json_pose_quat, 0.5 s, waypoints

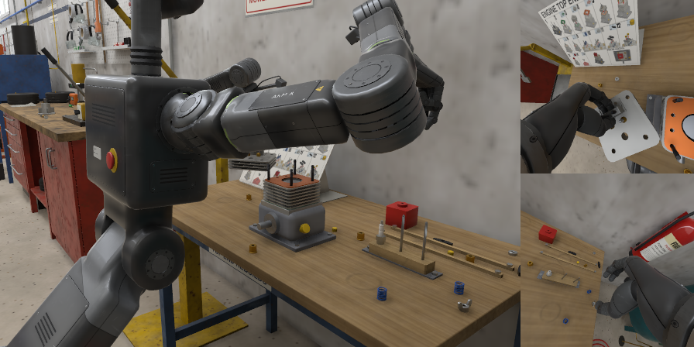R 410 -376 1116, -1 0 -100, 96 -26 -1, 51, tips 15 14 124, 23 80 126, 6 79 125, -10 41 66, -21 39 60. L 413 158 991, -23 -20 -95, -72 -62 31, 10, tips 16 -35 124, 25 -59 126, 7 -60 126, -10 -43 56, -22 -42 51. Base. Camera -352 -892 1233, 58 78 -24, 80 -60 -1
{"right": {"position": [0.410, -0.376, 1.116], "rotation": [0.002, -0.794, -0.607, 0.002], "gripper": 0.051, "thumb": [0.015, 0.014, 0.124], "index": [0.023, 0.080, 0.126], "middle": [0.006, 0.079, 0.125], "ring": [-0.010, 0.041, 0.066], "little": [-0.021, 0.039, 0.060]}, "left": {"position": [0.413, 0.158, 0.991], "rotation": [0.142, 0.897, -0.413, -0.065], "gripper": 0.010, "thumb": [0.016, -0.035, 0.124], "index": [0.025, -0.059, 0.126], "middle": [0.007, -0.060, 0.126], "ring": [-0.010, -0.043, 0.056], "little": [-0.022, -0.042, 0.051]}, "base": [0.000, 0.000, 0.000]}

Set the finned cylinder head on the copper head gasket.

{"right": {"position": [0.410, -0.377, 1.115], "rotation": [0.002, -0.795, -0.607, 0.001], "middle": [0.006, 0.080, 0.125]}, "left": {"position": [0.414, 0.114, 1.038], "rotation": [0.159, 0.956, -0.242, -0.041], "gripper": 0.000, "thumb": [0.019, -0.062, 0.112], "index": [0.021, -0.043, 0.120], "middle": [0.005, -0.045, 0.118]}}
